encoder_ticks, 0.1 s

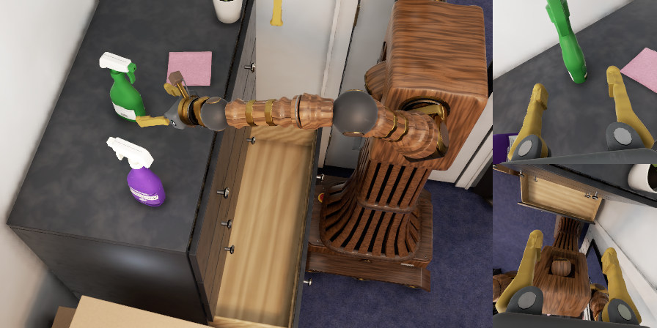R joints 155 -13 34 46 -4 -105 35, 432 8 1060, 0 0 -100, 0 -100 0, 100. L joints 146 22 9 79 37 -18 -69, 694 280 953, 82 -33 -47, -38 -93 0, 100. Torso joints 441. Camera 327 1025 2047, 10 -49 -87, -99 -17 -1
3808,1896,2430,2576,1998,856,2442,100,3714,2303,2151,2941,2467,1841,1260,100,441

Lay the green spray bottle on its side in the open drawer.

3806,1896,2430,2574,1998,855,2441,100,3666,2264,2160,2900,2481,1878,1285,100,441
